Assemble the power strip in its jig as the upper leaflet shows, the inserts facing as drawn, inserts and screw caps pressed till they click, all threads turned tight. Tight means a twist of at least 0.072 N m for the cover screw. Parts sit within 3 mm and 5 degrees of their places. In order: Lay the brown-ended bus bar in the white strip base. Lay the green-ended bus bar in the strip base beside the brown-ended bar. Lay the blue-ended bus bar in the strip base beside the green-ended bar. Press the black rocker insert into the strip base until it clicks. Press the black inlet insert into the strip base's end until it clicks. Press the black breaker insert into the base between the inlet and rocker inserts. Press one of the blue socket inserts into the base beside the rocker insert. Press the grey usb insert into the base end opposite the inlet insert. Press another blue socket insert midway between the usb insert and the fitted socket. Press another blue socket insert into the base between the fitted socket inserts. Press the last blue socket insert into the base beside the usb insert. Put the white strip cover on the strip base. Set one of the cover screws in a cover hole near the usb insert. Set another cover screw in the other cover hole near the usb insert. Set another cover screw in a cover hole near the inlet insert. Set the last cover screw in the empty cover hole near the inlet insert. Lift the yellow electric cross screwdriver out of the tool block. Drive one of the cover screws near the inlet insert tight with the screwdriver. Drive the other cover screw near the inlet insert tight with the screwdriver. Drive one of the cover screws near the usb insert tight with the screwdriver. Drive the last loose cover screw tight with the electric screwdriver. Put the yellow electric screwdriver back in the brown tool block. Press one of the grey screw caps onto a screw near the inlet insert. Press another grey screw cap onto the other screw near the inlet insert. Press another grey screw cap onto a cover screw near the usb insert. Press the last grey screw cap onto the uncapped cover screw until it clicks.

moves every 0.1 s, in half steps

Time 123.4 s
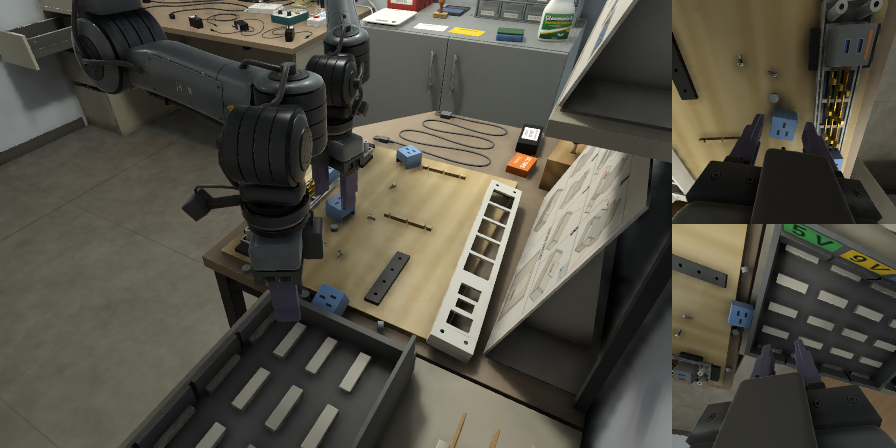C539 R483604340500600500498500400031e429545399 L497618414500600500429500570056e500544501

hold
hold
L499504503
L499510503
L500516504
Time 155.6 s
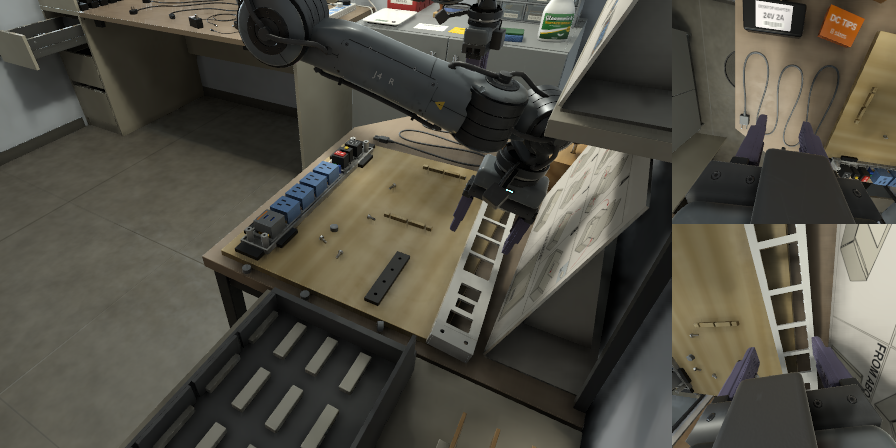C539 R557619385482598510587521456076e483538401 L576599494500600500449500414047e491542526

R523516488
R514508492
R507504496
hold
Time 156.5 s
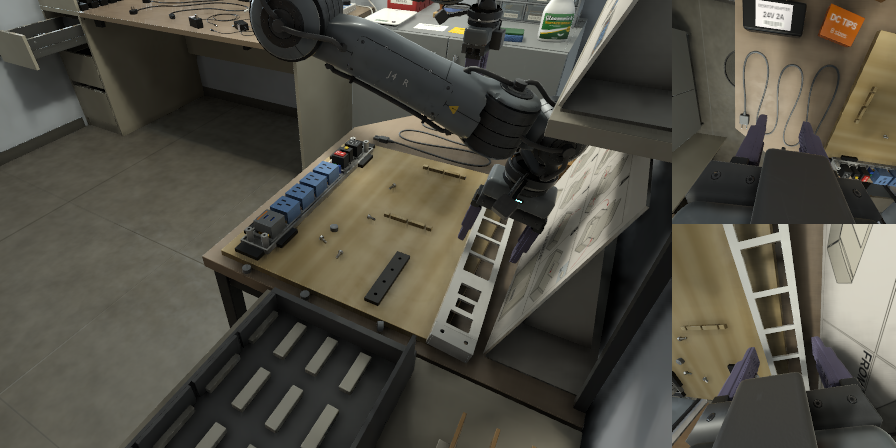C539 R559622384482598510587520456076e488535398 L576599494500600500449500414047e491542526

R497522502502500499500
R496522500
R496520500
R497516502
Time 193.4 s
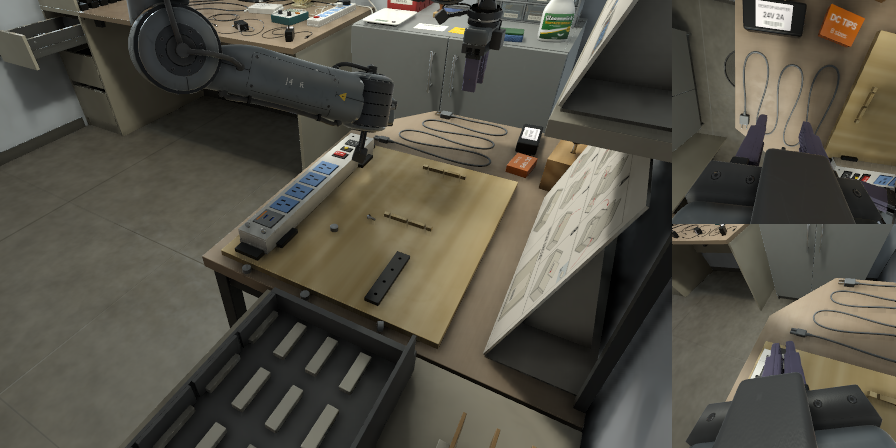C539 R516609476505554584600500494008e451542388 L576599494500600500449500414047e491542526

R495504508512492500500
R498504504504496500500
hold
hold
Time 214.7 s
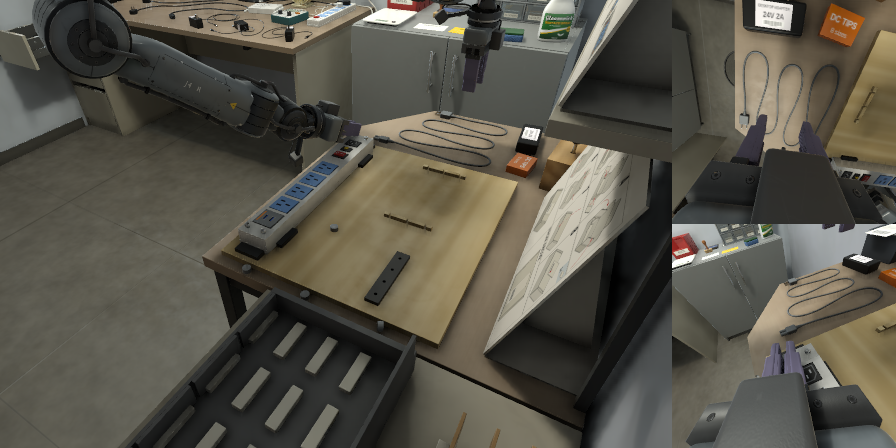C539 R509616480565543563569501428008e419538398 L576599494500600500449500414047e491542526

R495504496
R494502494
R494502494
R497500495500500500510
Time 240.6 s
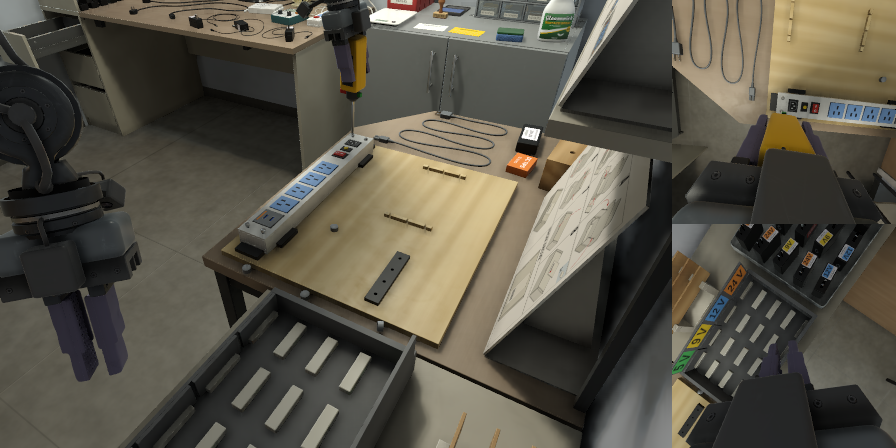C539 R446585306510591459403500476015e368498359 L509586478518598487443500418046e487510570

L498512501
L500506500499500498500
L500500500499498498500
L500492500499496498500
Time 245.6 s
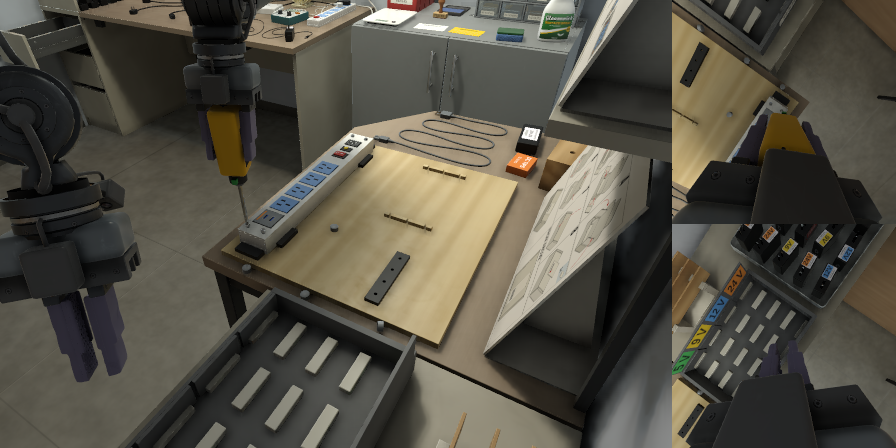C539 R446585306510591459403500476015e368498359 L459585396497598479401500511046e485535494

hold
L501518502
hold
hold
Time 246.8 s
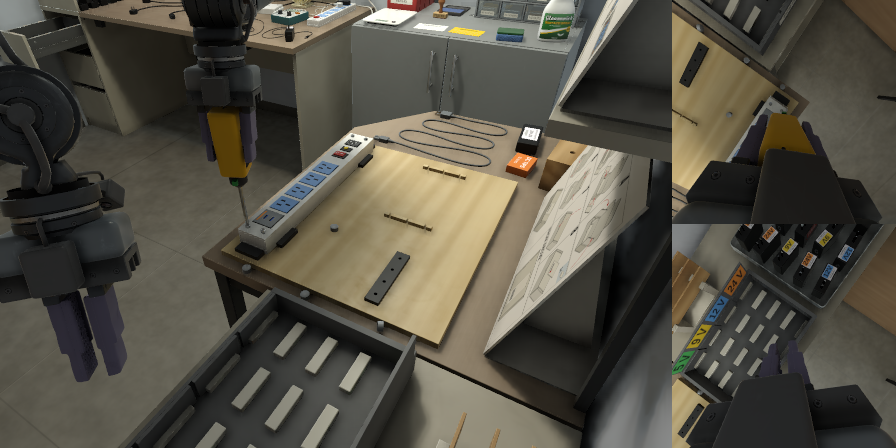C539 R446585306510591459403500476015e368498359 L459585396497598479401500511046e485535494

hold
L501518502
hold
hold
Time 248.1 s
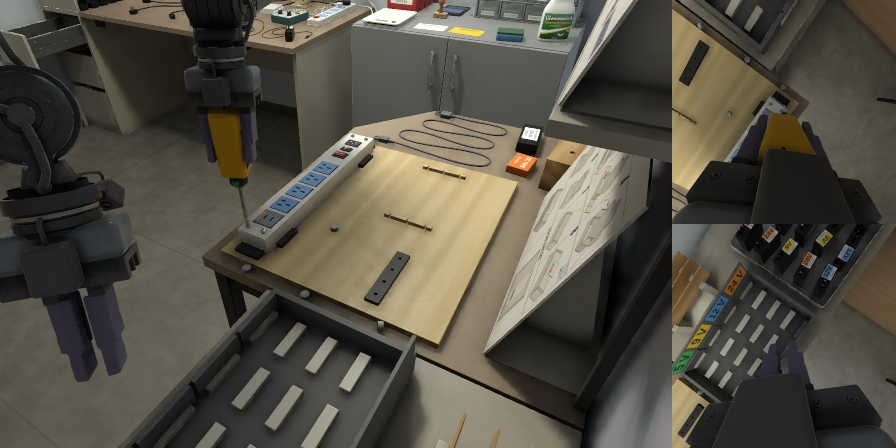C539 R446585306510591459403500476015e368498359 L459586396498598479400500509046e485535494

L499514503
L499510503
L499504503498500501500
L499498503498496501500
L500492500500496500500
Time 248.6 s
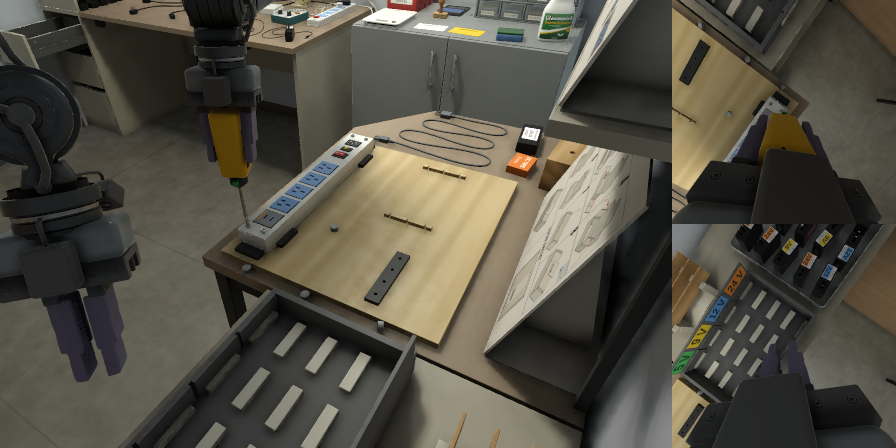C539 R446585306510591459403500476015e368498359 L459586397498597478400500508046e486536495

L500484500500496500500
L500480500
L502484499
L507494496500502500500
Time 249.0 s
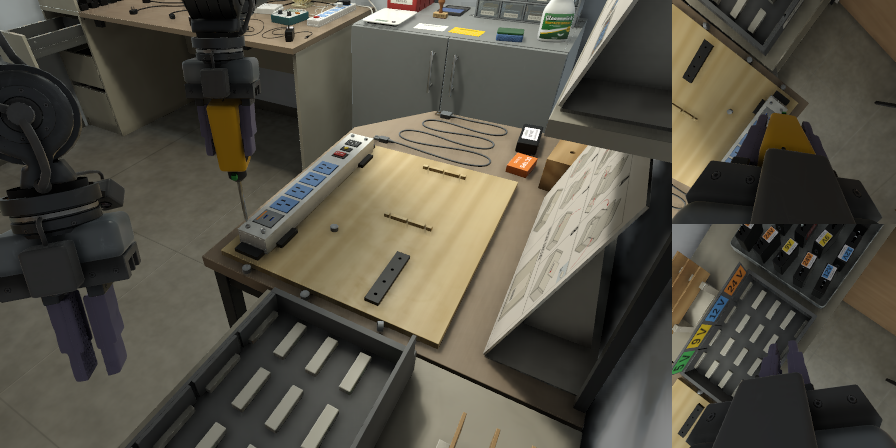C539 R446585306510591459403500476015e368498359 L459583397498597478400500506046e487535494

L515498491
L524500486500504500500
L531500481500506500500
L527500483
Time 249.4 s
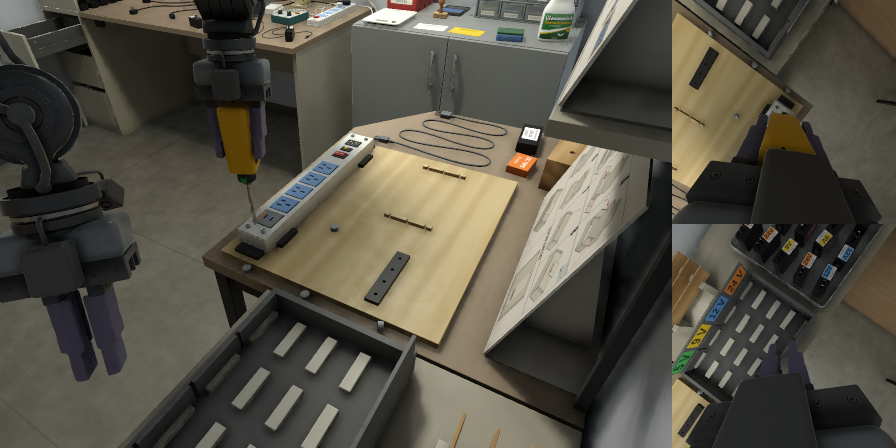C539 R446585306510591459403500476015e368498359 L464583394497597478400500509046e485535493

L517500490500502500500
L509500495
hold
L500498500
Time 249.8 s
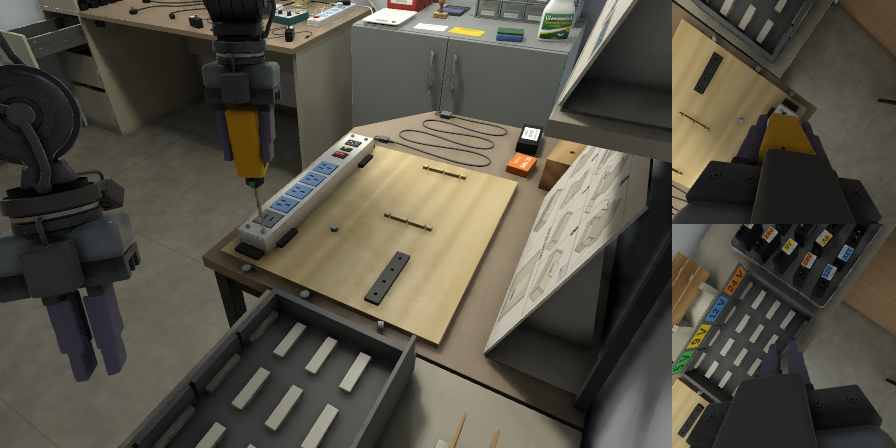C539 R446585306510591459403500476015e368498359 L466583392497597478401500510046e485535493

hold
L500498500
hold
L500500500
L500502500
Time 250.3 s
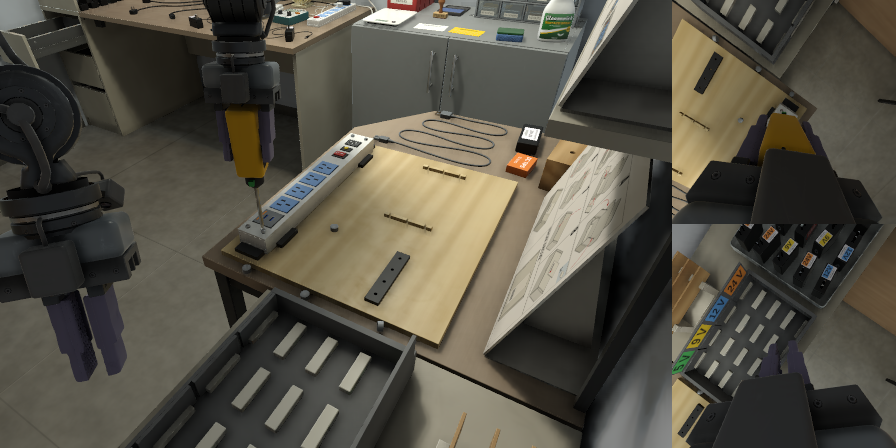C539 R446585306510591459403500476015e368498359 L466583392497597478401500510046e485535493

L500504500
L500508500500502500500
L500510500
L500510500
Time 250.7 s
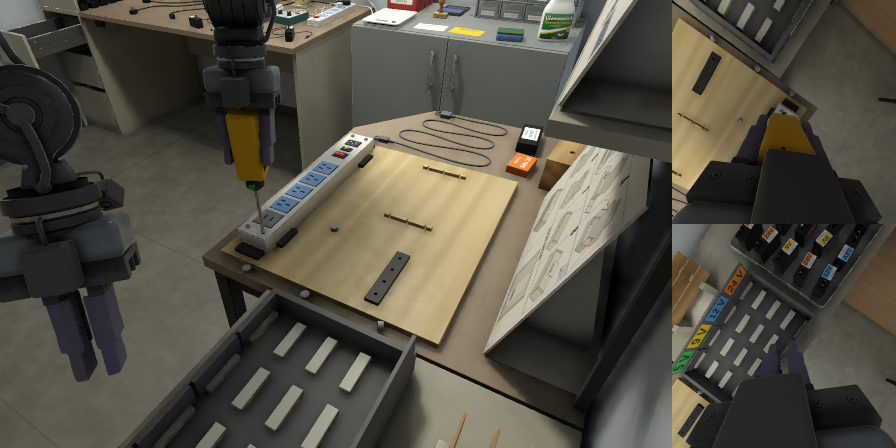C539 R446585306510591459403500476015e368498359 L466584392497597478401499511046e484535493

L500512500
L500516500
hold
hold
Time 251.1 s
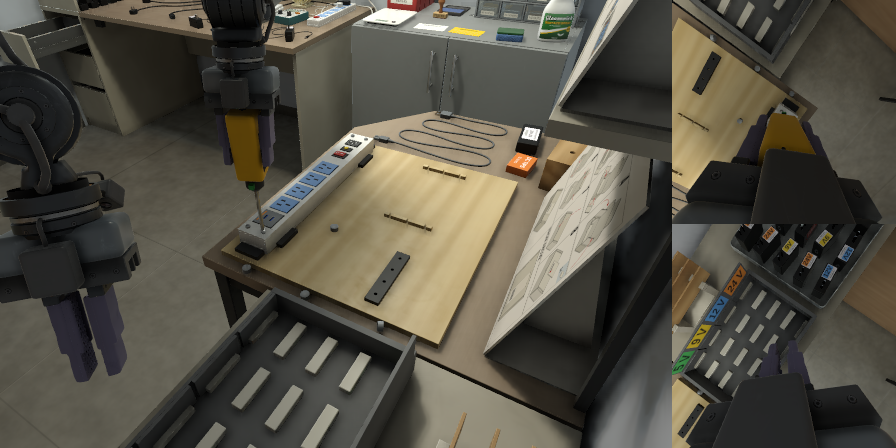C539 R446585306510591459403500476015e368498359 L466585392497598479401500511046e484535492

L501516502
L501518502
hold
hold
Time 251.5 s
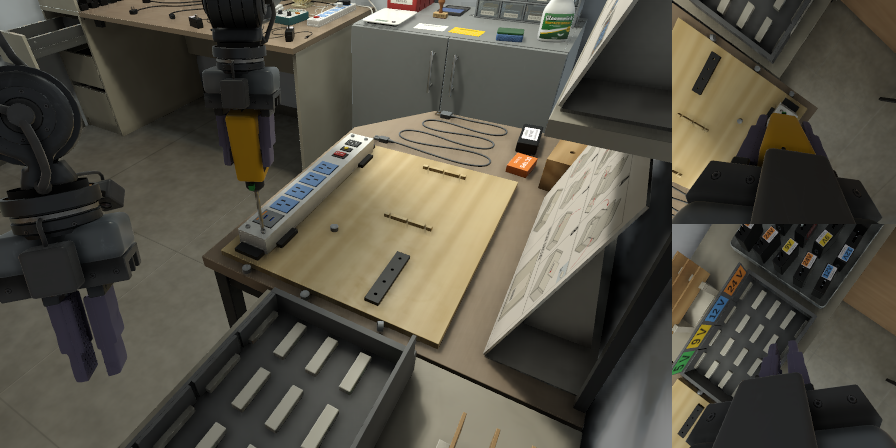C539 R446585306510591459403500476015e368498359 L466585392497598479401499511046e484535492

hold
hold
L501518502
hold
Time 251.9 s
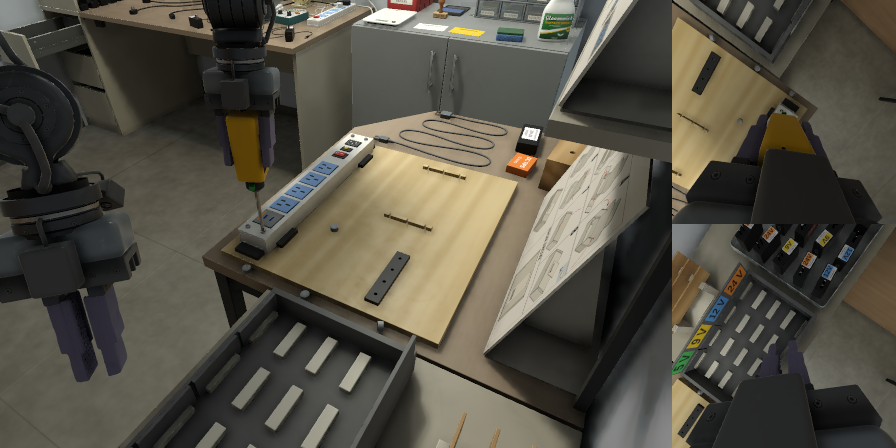C539 R446585306510591459403500476015e368498359 L466585392497598479401499511046e484535492

hold
hold
hold
L499516503
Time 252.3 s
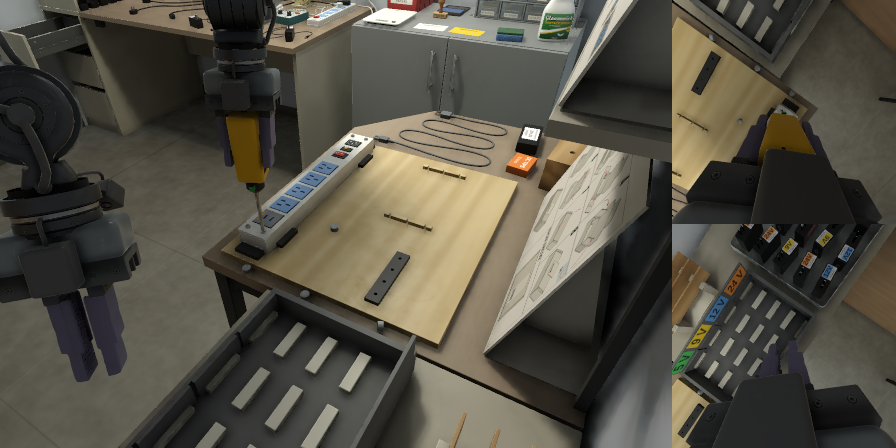C539 R446585306510591459403500476015e368498359 L466585392497598478401499511046e484535492

hold
hold
L501518502
hold
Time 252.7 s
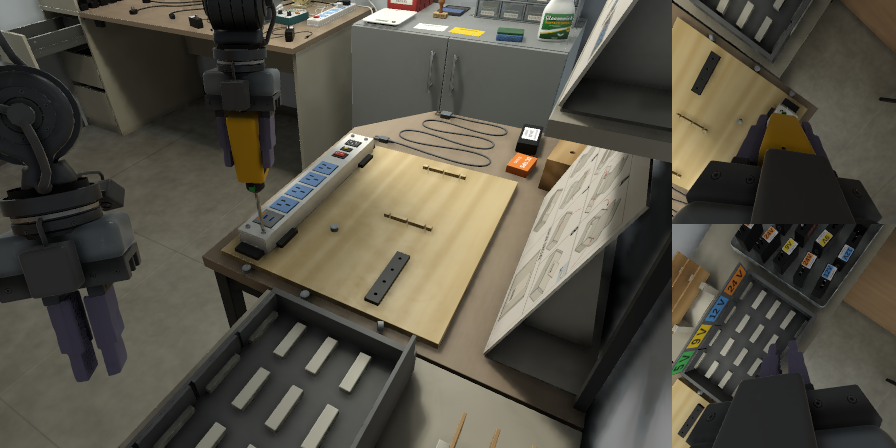C539 R446585306510591459403500476015e368498359 L466585392497598479401499511046e484535492

hold
hold
hold
L499518503
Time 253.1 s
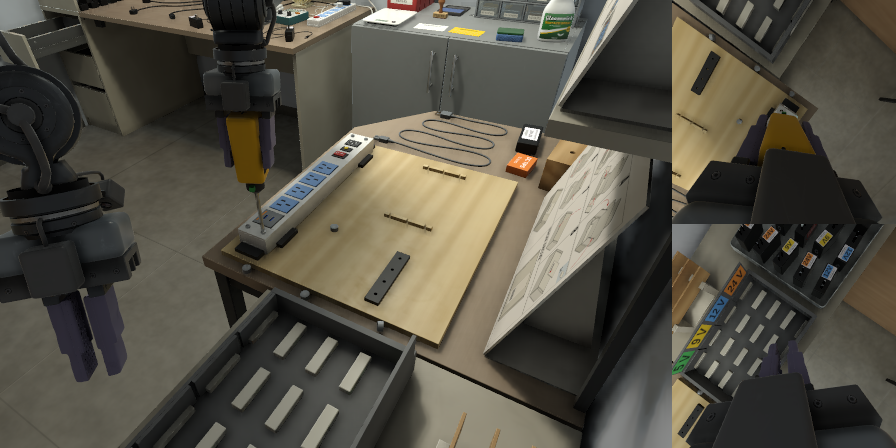C539 R446585306510591459403500476015e368498359 L466586392497598478401499511046e484535492

hold
hold
L501518502
hold
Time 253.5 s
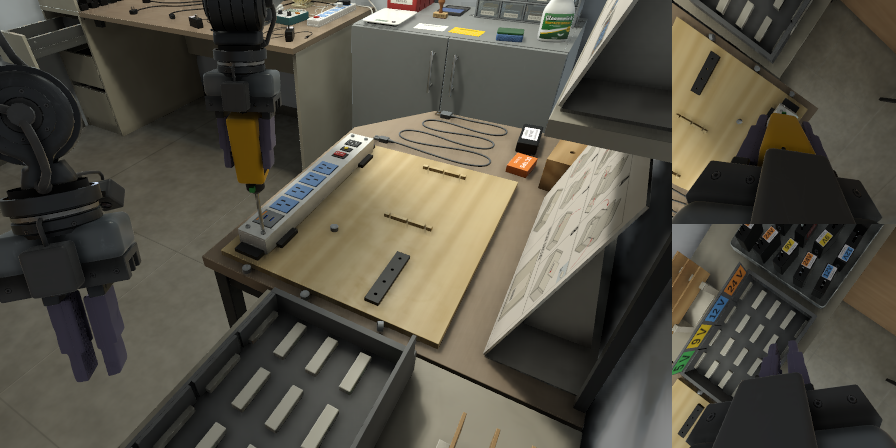C539 R446585306510591459403500476015e368498359 L466586392497598479401499511046e484535492

hold
hold
hold
hold
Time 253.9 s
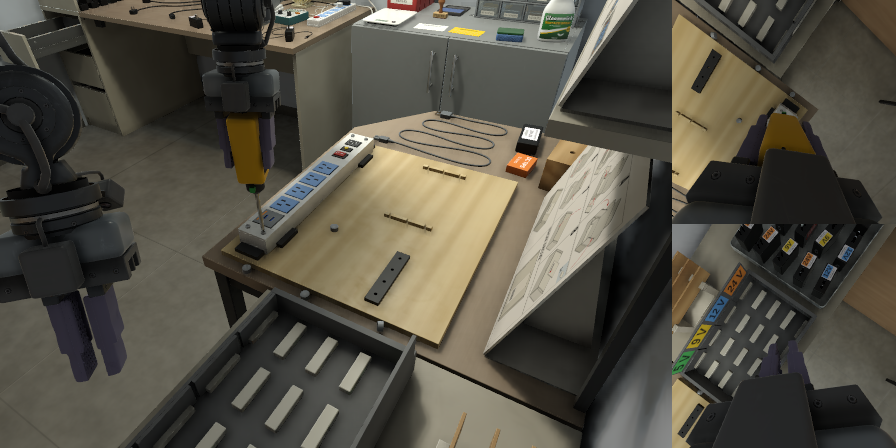C539 R446585306510591459403500476015e368498359 L466586392498598478400500509046e485535492

hold
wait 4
L501514502
L499510503
L499504503499500498500
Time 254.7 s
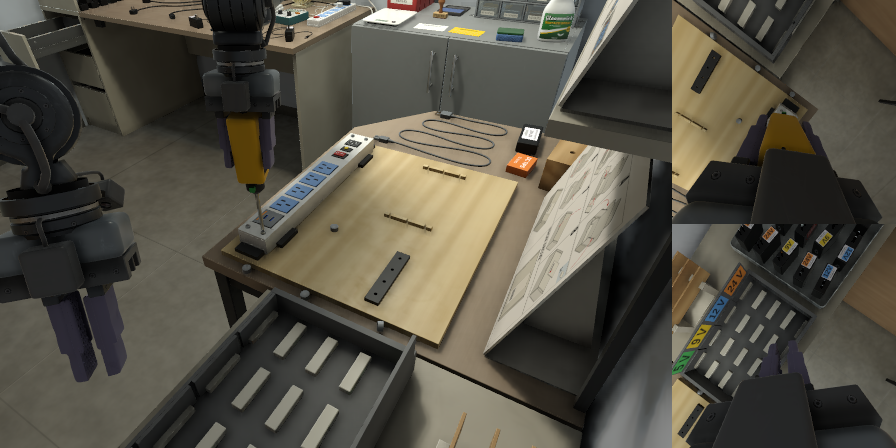C539 R446585306510591459403500476015e368498359 L466586392498598478400500509046e484535492

L501498502499496498500
L501492502500496500500
L500484500500496500500
L500480500
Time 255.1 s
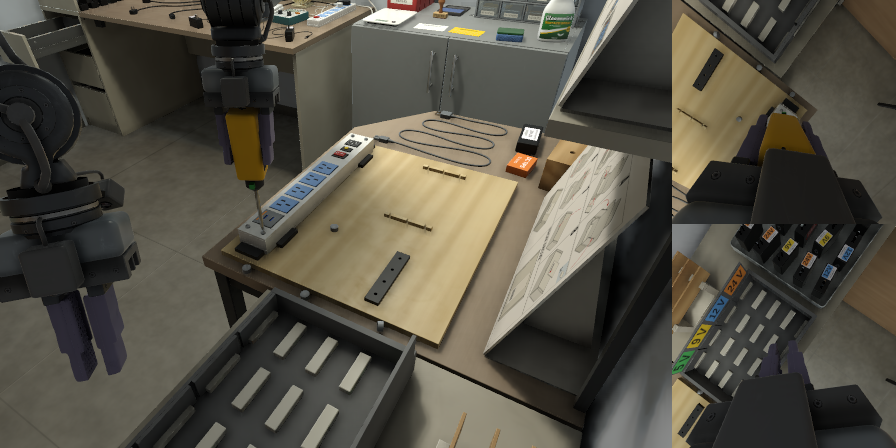C539 R446585306510591459403500476015e368498359 L466584392499597478400500506046e485535493

L502484499
L500486500
L503482501
L516476507500496500500
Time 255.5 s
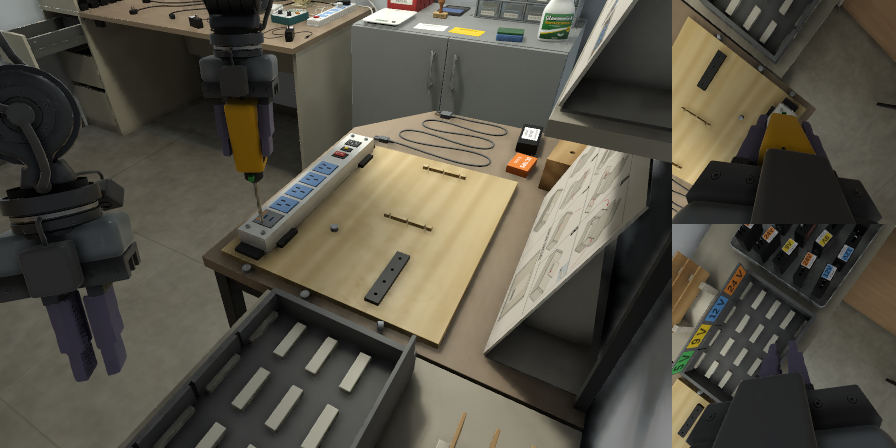C539 R446585306510591459403500476015e368498359 L467580392499597478400500506046e486535492

L535472519500492500500
L562478533500488500500
L582486544500482500500
L598494551500478500500
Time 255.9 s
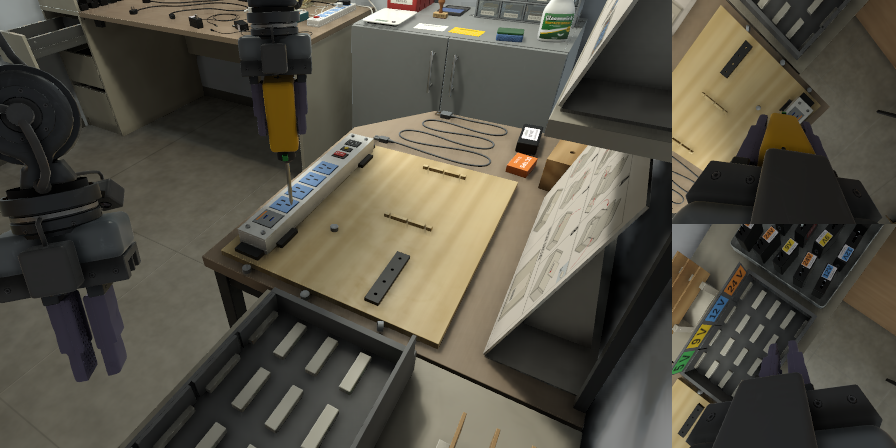C539 R446585306510591459403500476015e368498359 L482576400501597477400500495046e491536499

L606496555502476499500
L608498559502474499500
L610500558500474500500
L610500558500474500500
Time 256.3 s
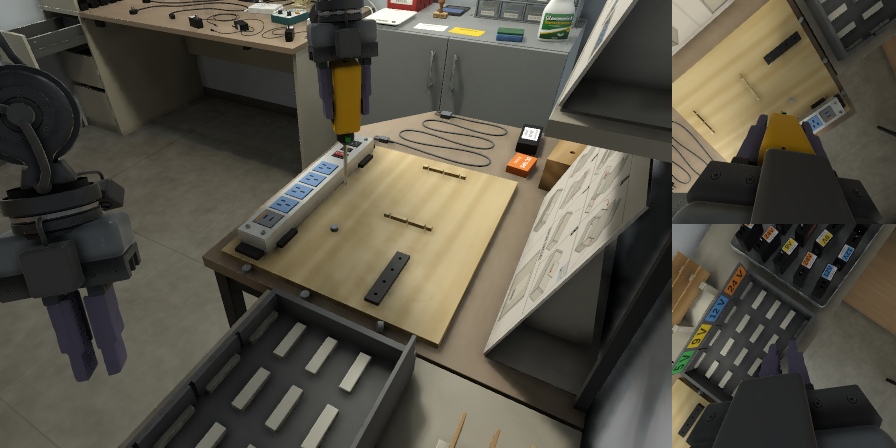C539 R446585306510591459403500476015e368498359 L506576413505597478403499476046e491536512

L608498559502474499500
L610498558502474499500
L610498558500476500500
L610500558499476498500
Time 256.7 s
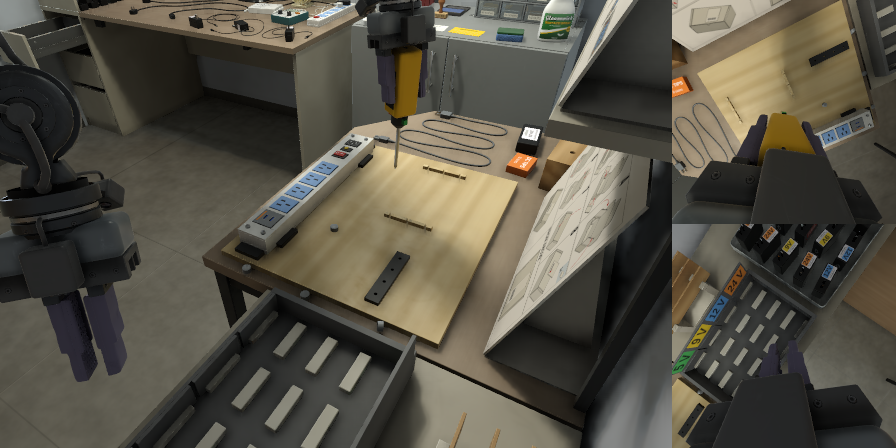C539 R446585306510591459403500476015e368498359 L530576426509598480409499458046e486536516

L610500558501474497500
L611498559502474499500
L612496558500474500500
L610498558500474500500
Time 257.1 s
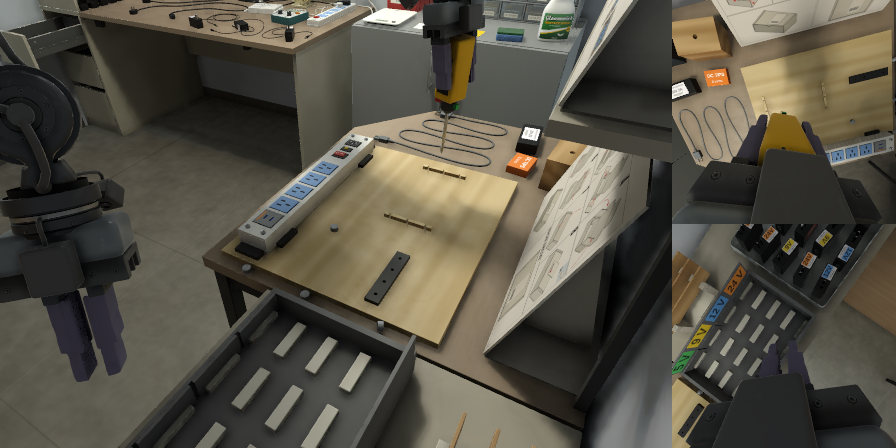C539 R446585306510591459403500476015e368498359 L554576439513598482419499441046e483536512

L610498558502474499500
L610498558502474499500
L610498555499476498500
L607498550499478498500
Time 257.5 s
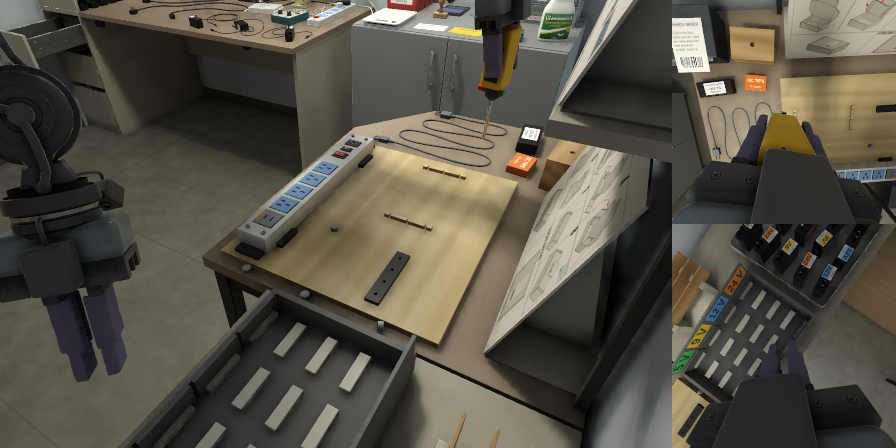C539 R446585306510591459403500476015e368498359 L578576452516597484432499427046e489536503

L601498540500478500500
L593498519500484500500
L584500496502490499500
L573502477
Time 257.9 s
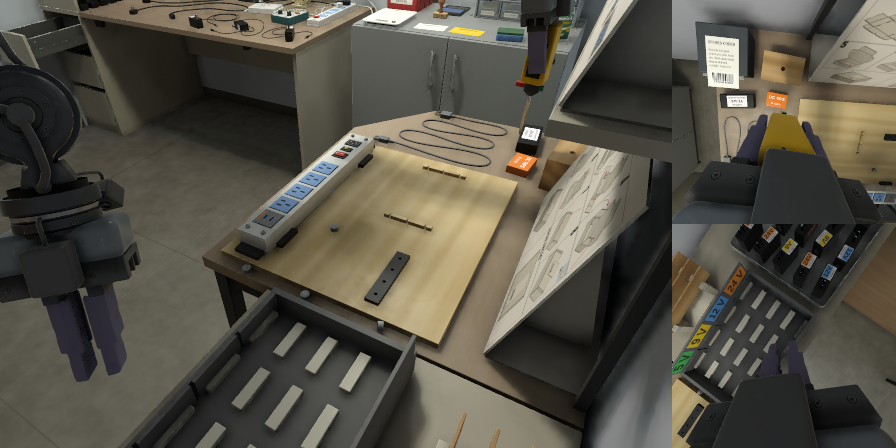C539 R446585306510591459403500476015e368498359 L597576455517598487440500420046e503534496

L567502464
L564502459
L562500460
L559500462e555468455
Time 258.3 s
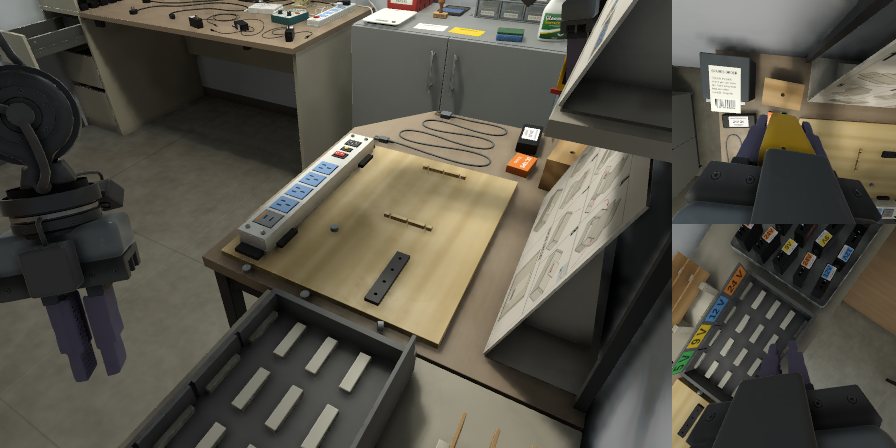C539 R446585306510591459403500476015e368498359 L611577447517598487440500420046e517529489

L552500466e548468459
L536500474e534476475
L522500487e521486488
L510498494e510494494
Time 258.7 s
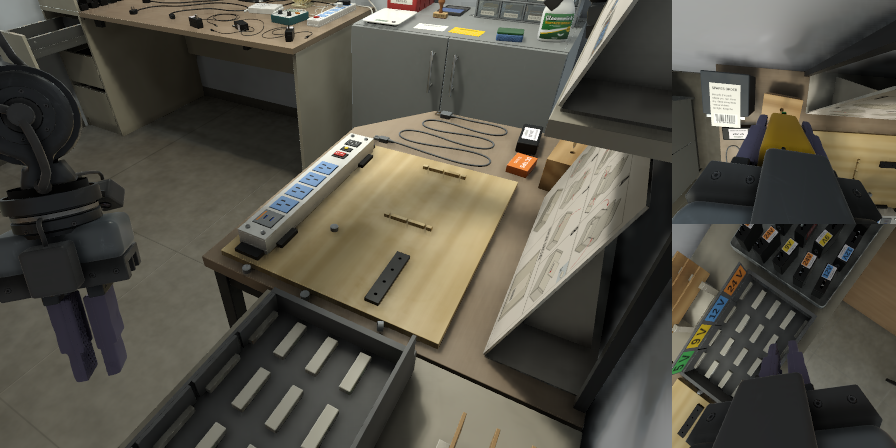C539 R446585306510591459403500476015e368498359 L618578443518598487440500420046e525524482

Le503498498
L501496497
hold
hold
L500502500
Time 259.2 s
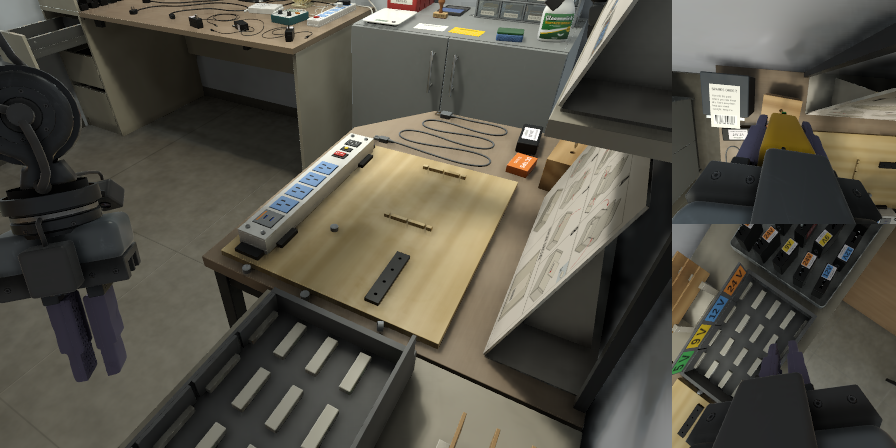C539 R446585306510591459403500476015e368498359 L618577442518598487440500420046e525523482

L499506503
L499512503498500501500
L500514500
L500512500
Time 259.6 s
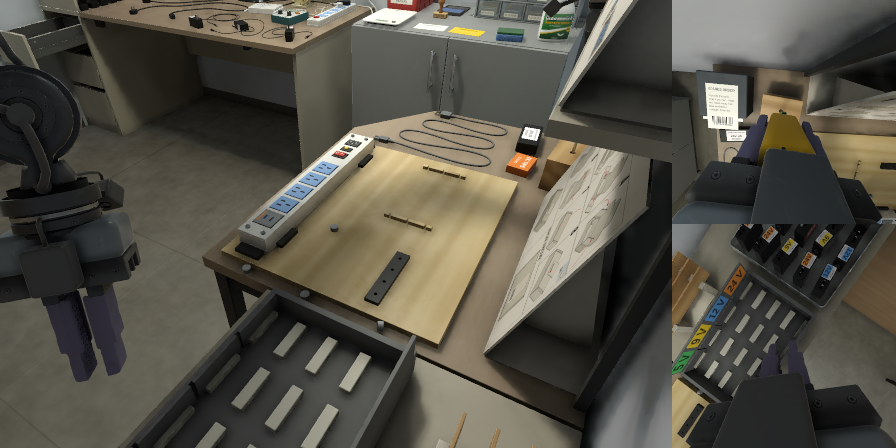C539 R446585306510591459403500476015e368498359 L618580443517598486440499420046e525523481

L500508500
L500504500
hold
hold
hold
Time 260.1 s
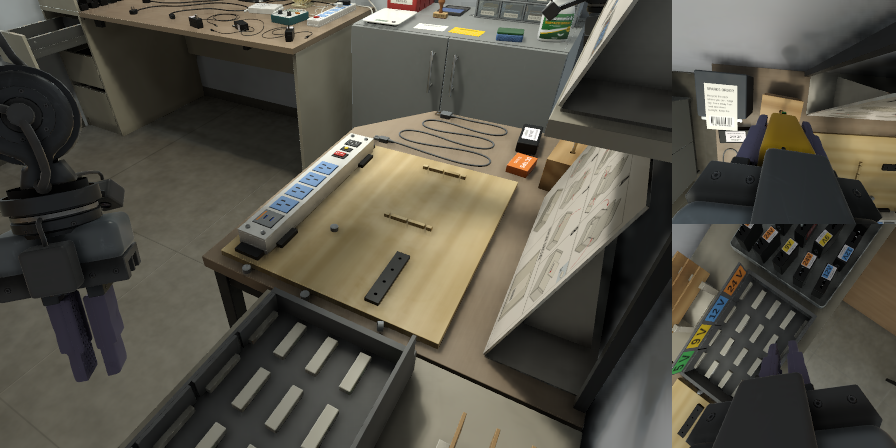C539 R446585306510591459403500476015e368498359 L618581443517598486440499420046e525523481

L500504500
L500514500
L500526500
L500536500
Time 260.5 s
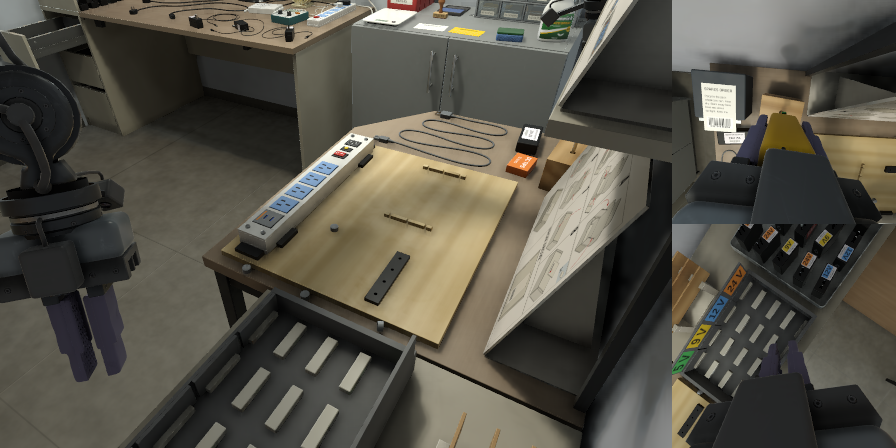C539 R446585306510591459403500476015e368498359 L618585443517598486440500420046e525523481

L500540500
L500540500
L500532500
L500524500
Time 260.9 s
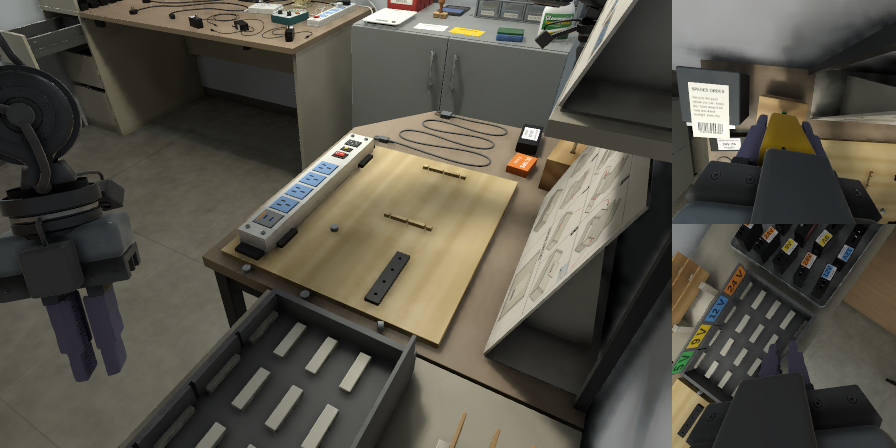C539 R446585306510591459403500476015e368498359 L618594443517598486440500420046e526522480

L502514499
L502506499
hold
hold
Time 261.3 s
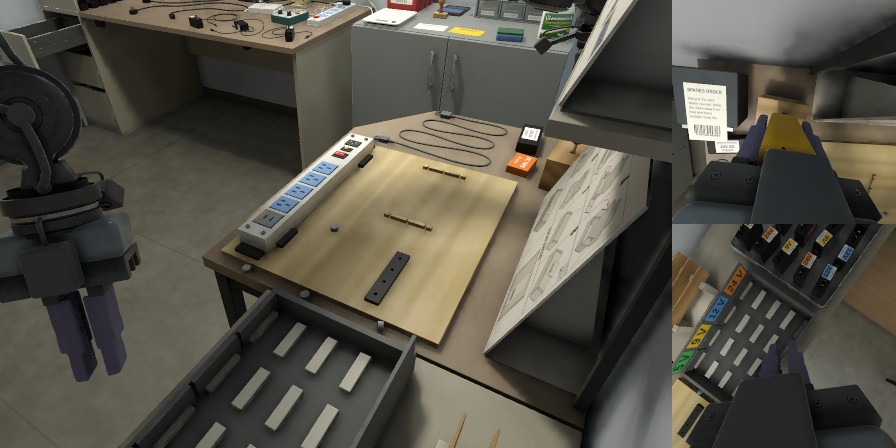C539 R446585306510591459403500476015e368498359 L618596443517598486440500420046e526522480

hold
L500502500500500500520
hold
hold
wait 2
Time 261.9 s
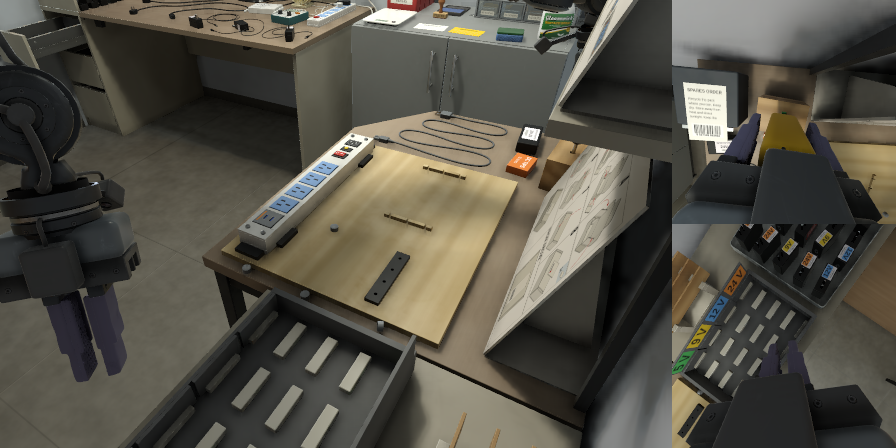C539 R446585306510591459403500476015e368498359 L618596443517598486440499420066e526522480

hold
R504502502500496500506 L497502502
R512506509503486501500 L491502505
R526512517505472501500 L482500509
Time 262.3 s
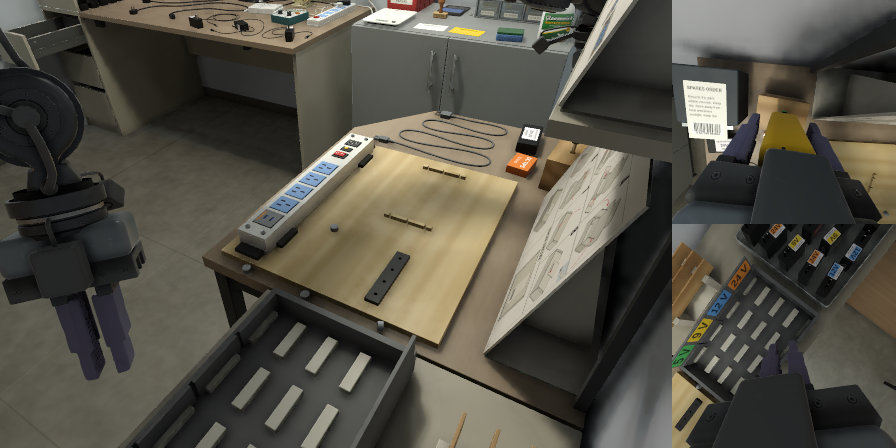C539 R448586307513591461405500468015e368498358 L617596443517598486440499420066e525523480

R543516525507458503500 L475498513
R556522534508444505500 L466498521
R561526540509436506500 L457496529
R564528543509432506500 L443494534
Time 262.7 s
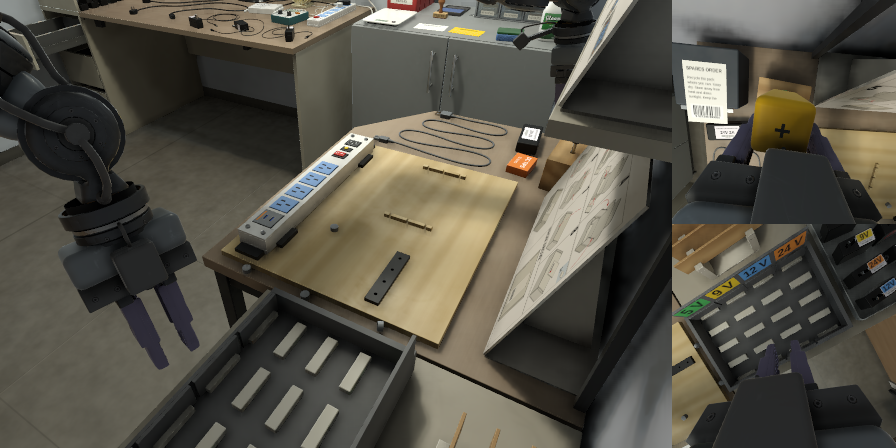C539 R461591315523594475427499431021e374498352 L609595449517598486440500420066e516528483

R565528545510430508500 L432490539
R564528543508430509500 L427492546501502502500
R564526543506430510500 L425498554502506503500
R562528544504430511500 L425506562506514506500
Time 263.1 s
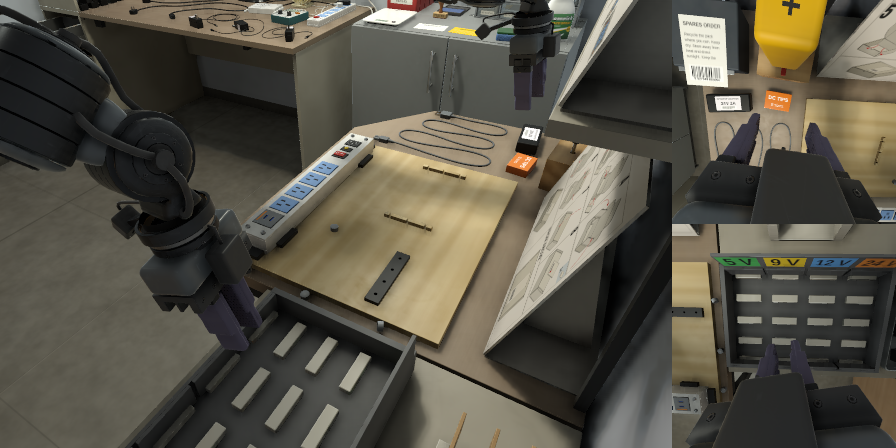C539 R475598325525597493473500404021e386503346 L592594459516598487437500422066e500534492

R561528543503430512500 L427516569508524509500
R561528543500430512500 L432524576512532512500
R560526541500432512500 L436532580514536512500
R559526539498432513500 L443534576514534512500
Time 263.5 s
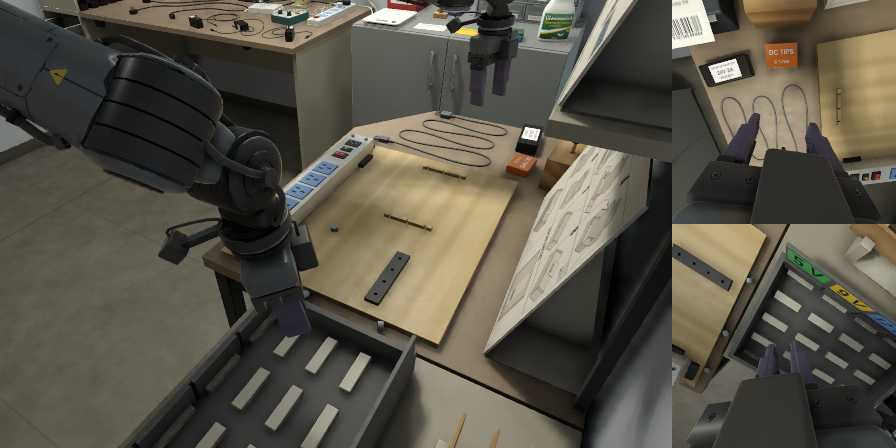C539 R486603333518598504520500402021e405510344 L579599474506600493422500437066e489536501

R560526538496430512500 L456532562513528511500
R560528538495430510500 L471524541510522505500
R559528537494432509500 L481518523505512504500
R558528535491432508500 L492510510502504503500
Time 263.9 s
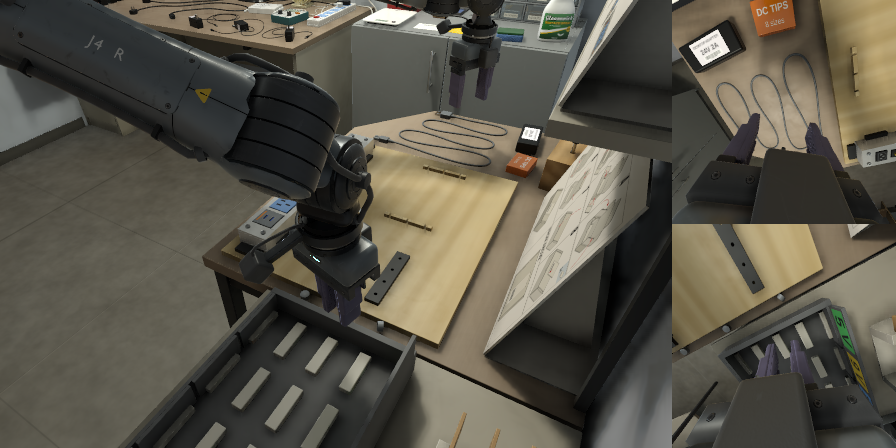C539 R501610342506600506572500430021e425514344 L571604484500600500413500451066e485536507

R558528535491432508500
R552530532492442507500
R539536523493456504500
R524542513494470501500
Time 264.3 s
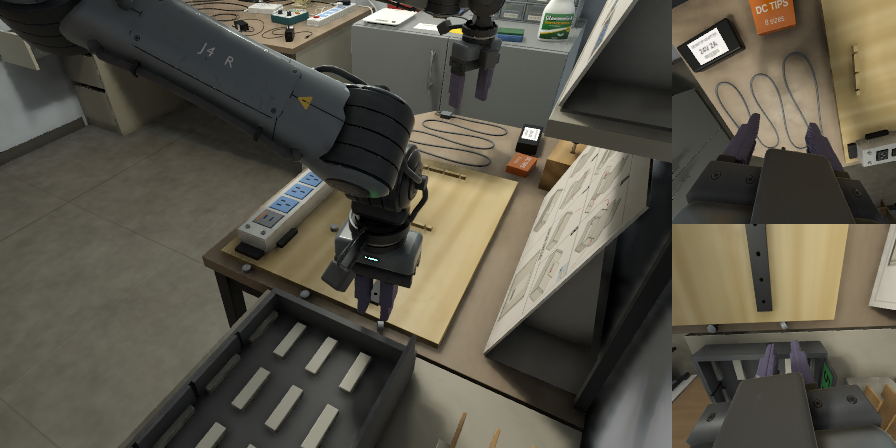C539 R511618348500600501593501464021e443515349 L572605484500600500413500451066e485537508

R511544507497484499500
R504536502
R500524500
R500514500 L500500500
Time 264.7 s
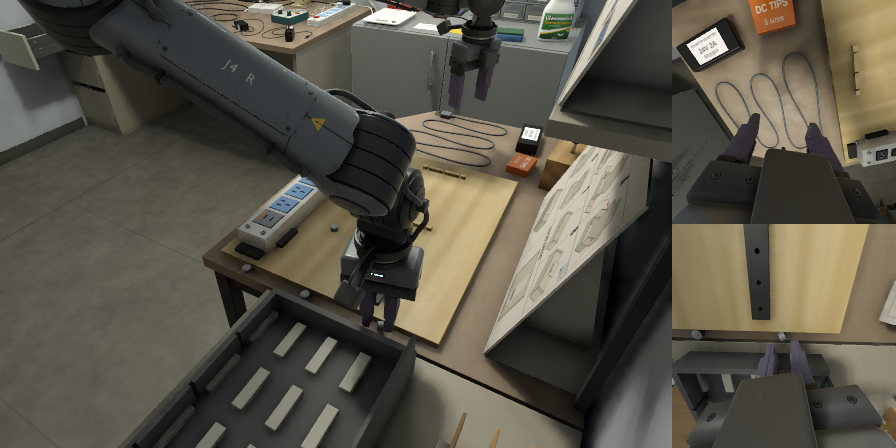C539 R512625349500600501595500468021e447516352 L571605484500600500413500451066e485537508

hold
R500502500
hold
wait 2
R500506500
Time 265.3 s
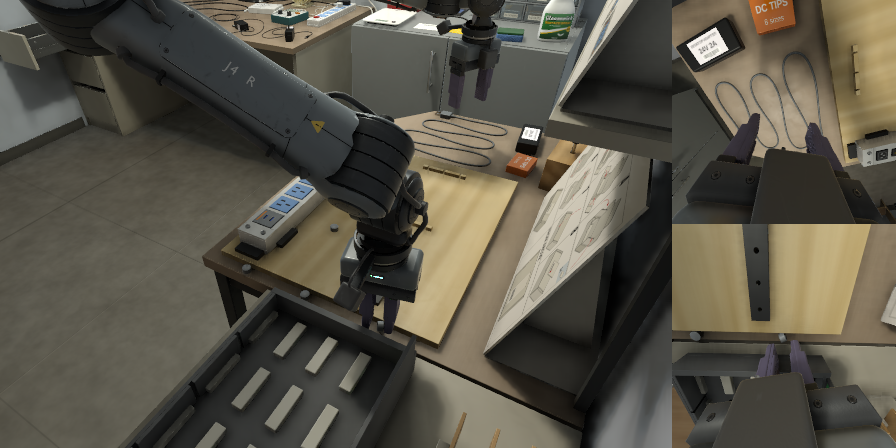C539 R512625349500600500595500468021e447516352 L571605484500600500413500451066e485537508

R500514500498500501500
R501522502
R501526502
R500522500
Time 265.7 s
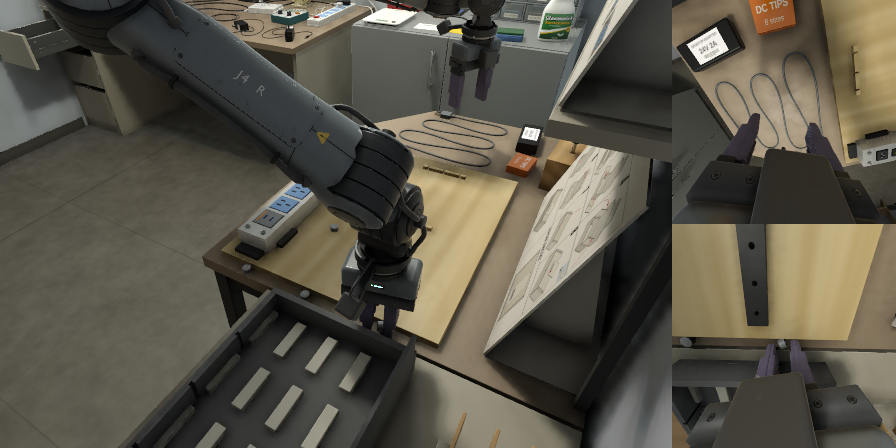C539 R512630349500600500595500468021e450517355 L572605484500600500413500451066e485537508

R500512500500500500480
R500506500
hold
hold
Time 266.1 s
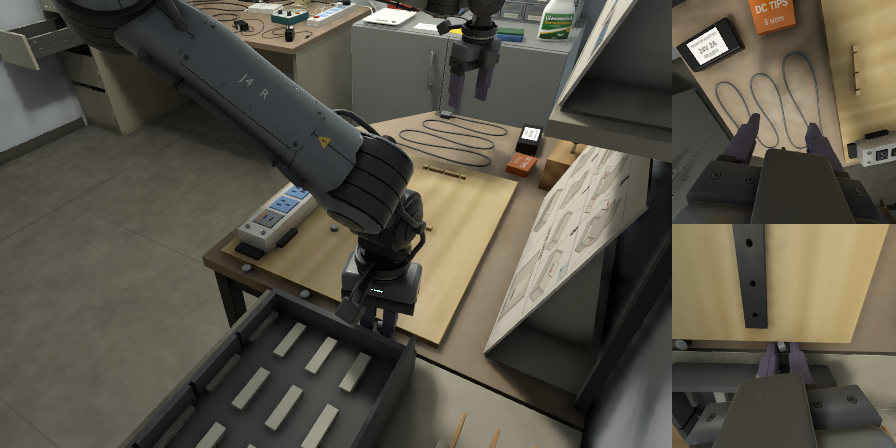C539 R512632349500600500595500468011e451517356 L571605484500600500413500451066e485537508

hold
hold
R500498500
R500492500
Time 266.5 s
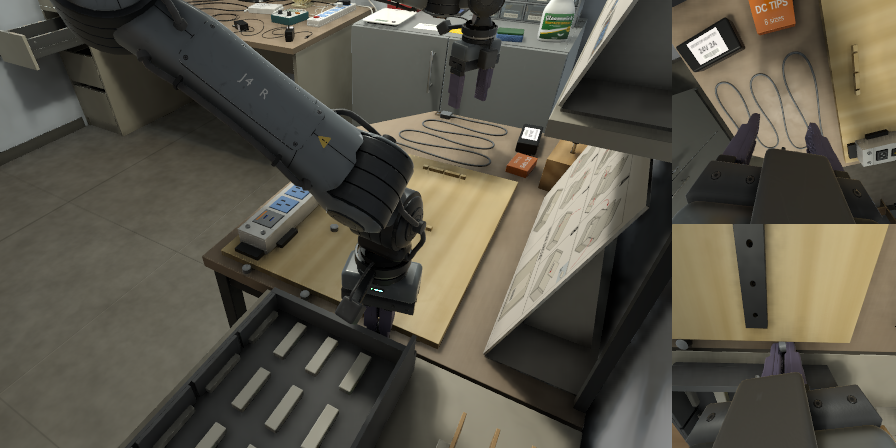C539 R512631349500600500595500468008e451517356 L571605484500600500413500451066e485537508

R500484500
R499472498
R500460500
R498454508
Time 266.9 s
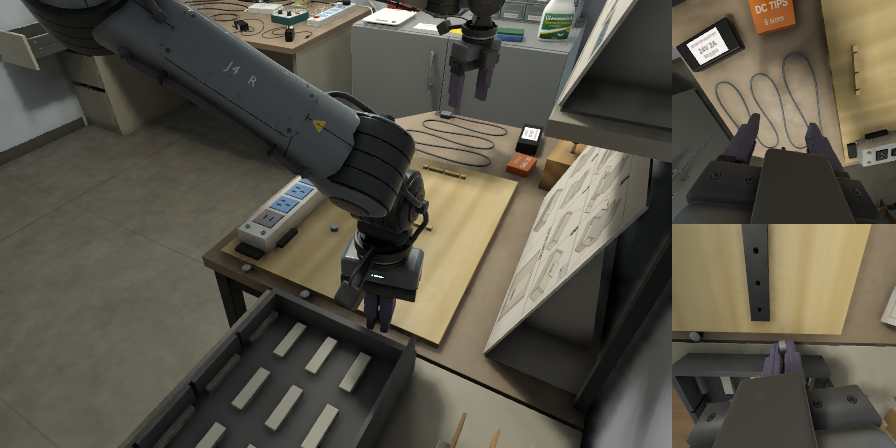C539 R512624349500600500595500468008e448516353 L571605484500600500413500451066e485537508

R499456522500502500500
R497468549500504500500
R494480579501506502500
R491492606501510502500
